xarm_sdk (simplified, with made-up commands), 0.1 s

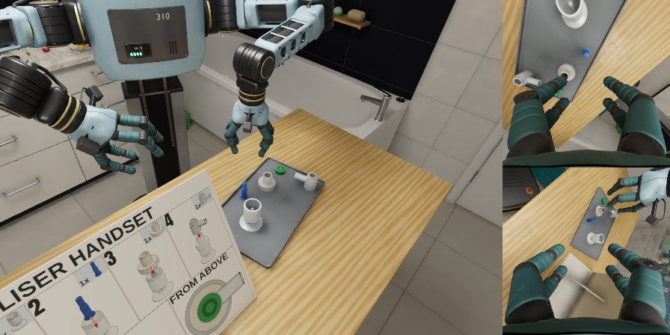R 514 -96 244, -3 67 -74, 31 71 63, 60, tips 19 -38 131, 19 38 131, -19 38 131, -19 -38 131. L 454 159 154, -1 0 -100, -48 -88 0, 50, tips 19 32 131, 19 -35 132, -19 -35 132, -19 35 132. Base. Camera 1023 -103 641, -67 32 -67, 39 92 6
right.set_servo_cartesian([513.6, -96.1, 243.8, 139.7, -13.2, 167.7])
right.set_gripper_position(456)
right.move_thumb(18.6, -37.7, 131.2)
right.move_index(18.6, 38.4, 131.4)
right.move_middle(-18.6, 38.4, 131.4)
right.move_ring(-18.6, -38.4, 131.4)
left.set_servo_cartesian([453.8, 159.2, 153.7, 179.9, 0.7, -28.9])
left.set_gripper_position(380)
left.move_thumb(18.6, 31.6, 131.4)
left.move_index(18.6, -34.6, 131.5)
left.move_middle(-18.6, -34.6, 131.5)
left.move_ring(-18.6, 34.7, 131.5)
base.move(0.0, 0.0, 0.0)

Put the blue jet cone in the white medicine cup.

right.set_servo_cartesian([517.7, -69.4, 216.8, 127.9, -23.4, 161.4])
right.set_gripper_position(415)
right.move_thumb(18.6, -35.1, 131.2)
right.move_index(18.6, 36.4, 131.4)
right.move_middle(-18.6, 36.4, 131.4)
right.move_ring(-18.6, -36.4, 131.4)
left.set_servo_cartesian([474.2, 152.3, 105.1, 180.2, 0.1, -38.4])
left.set_gripper_position(236)
left.move_thumb(18.5, 23.1, 131.4)
left.move_index(18.6, -22.6, 131.5)
left.move_middle(-18.6, -22.6, 131.5)
left.move_ring(-18.6, 22.7, 131.5)
base.move(0.1, -0.1, 0.0)
